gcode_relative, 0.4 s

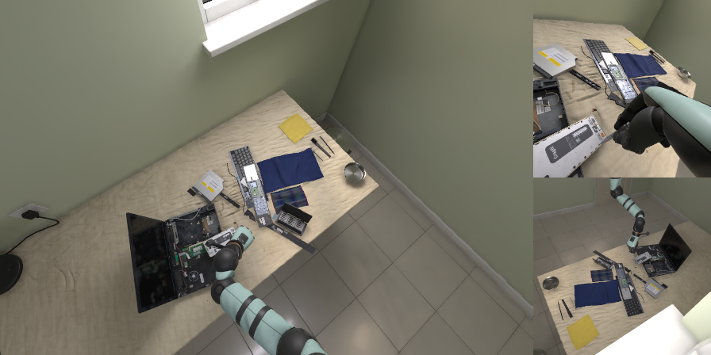R 397 5 862, 9 20 -98, 35 -92 -16, 0, tips 15 38 124, 21 53 125, 5 51 124, -12 43 55, -28 40 51. Base. Camera 246 -34 1777, 30 -22 -93, -59 -81 0

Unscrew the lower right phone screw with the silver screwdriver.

G91 G1 X0.0 Y0.5 Z-3.7 A0.0 B-0.1 C0.2 S0.0
M100 (thumb) -1.0 2.4 -0.6
M100 (middle) 0.0 -1.5 -0.7
